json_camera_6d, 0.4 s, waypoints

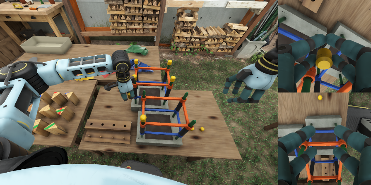R 361 12 408, 0 61 79, -7 79 -61, 25, tips 19 -20 131, 19 21 131, -19 21 130, -19 -20 131. L -67 19 574, 0 60 80, -45 -71 54, 0, tips 19 8 128, 19 -6 126, -19 -19 131, -19 18 131. Base. Camera 797, 0 -60 -80
{"right": {"position": [0.361, 0.012, 0.408], "rotation": [0.997, 0.057, -0.043, -0.071, 0.792, -0.606], "gripper": 0.025, "thumb": [0.019, -0.020, 0.131], "index": [0.019, 0.021, 0.131], "middle": [-0.019, 0.021, 0.130], "ring": [-0.019, -0.020, 0.131]}, "left": {"position": [-0.067, 0.019, 0.574], "rotation": [-0.892, 0.362, -0.271, -0.452, -0.712, 0.538], "gripper": 0.000, "thumb": [0.019, 0.008, 0.128], "index": [0.019, -0.006, 0.126], "middle": [-0.019, -0.019, 0.131], "ring": [-0.019, 0.018, 0.131]}, "base": [0.000, 0.000, 0.000]}

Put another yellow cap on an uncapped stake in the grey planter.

{"right": {"position": [0.361, 0.012, 0.408], "rotation": [0.997, 0.057, -0.043, -0.072, 0.792, -0.606], "gripper": 0.024, "thumb": [0.019, -0.020, 0.131], "index": [0.019, 0.021, 0.131], "middle": [-0.019, 0.021, 0.130], "ring": [-0.019, -0.021, 0.131]}, "left": {"position": [-0.033, -0.020, 0.521], "rotation": [-0.992, 0.100, -0.074, -0.124, -0.789, 0.602], "gripper": 0.000, "thumb": [0.019, 0.007, 0.127], "index": [0.019, -0.004, 0.125], "middle": [-0.019, -0.005, 0.125], "ring": [-0.019, 0.004, 0.125]}, "base": [0.000, 0.000, 0.000]}
